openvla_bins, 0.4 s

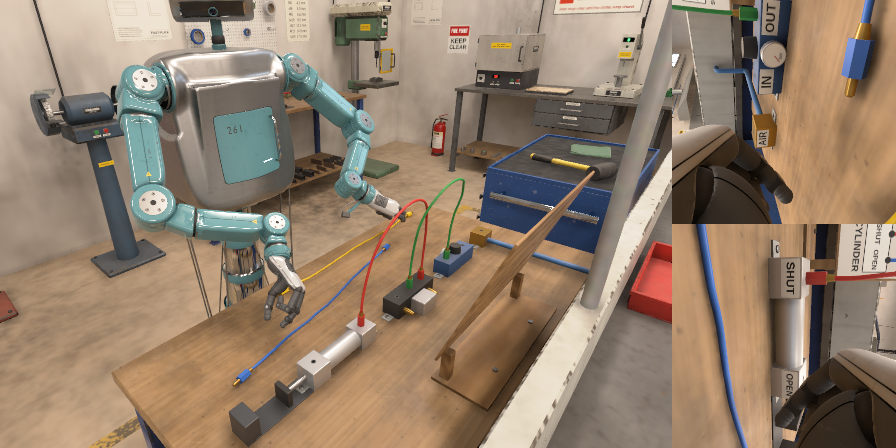R -136 215 932, -38 89 -25, 82 20 -53, 18, tips 15 24 124, 15 71 125, 6 43 74. L 204 -19 1393, 43 37 83, -83 -19 52, 18, tips 15 -24 124, 15 -71 125, 6 -43 74. Base. Camera 653, -2 -90 -44

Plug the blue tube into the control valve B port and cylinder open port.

128 128 128 128 128 128 48 128 128 128 128 128 128 128 128 128 128 128 128 128 128 128 47 128 128 128 128 128 128 128 128 128 135 108 128
